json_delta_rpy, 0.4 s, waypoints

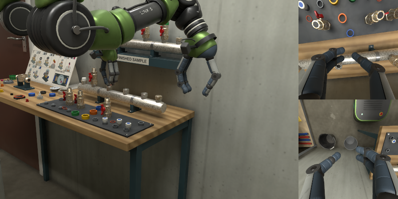R 378 -335 195, 0 0 -100, -8 100 0, 37, tips 0 -28 146, 12 27 147, -12 27 147. L 516 148 119, 1 0 -100, 21 98 1, 17, tips 0 17 146, 12 -17 146, -12 -16 146. Base. Camera -298 -688 375, 77 58 -28, 61 -79 3

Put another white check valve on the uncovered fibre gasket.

{"right": {"position": {"x": 0.3, "y": 0.0, "z": -0.1}, "thumb": {"thumb_x": 0.0, "thumb_y": -0.3, "thumb_z": 0.1}, "index": {"index_x": 0.0, "index_y": -0.3, "index_z": 0.3}, "middle": {"middle_x": 0.0, "middle_y": -0.3, "middle_z": 0.3}}, "left": {"position": {"x": -127.2, "y": -113.3, "z": -17.0}, "rotation": {"roll": -0.4, "pitch": 0.4, "yaw": -8.2}, "thumb": {"thumb_x": 0.0, "thumb_y": 0.1, "thumb_z": -0.6}, "index": {"index_x": 0.0, "index_y": -0.1, "index_z": 0.0}, "middle": {"middle_x": 0.0, "middle_y": -0.1, "middle_z": 0.0}}, "base": {"forward": 0.0, "left": 0.1, "turn_left": 0.0}}
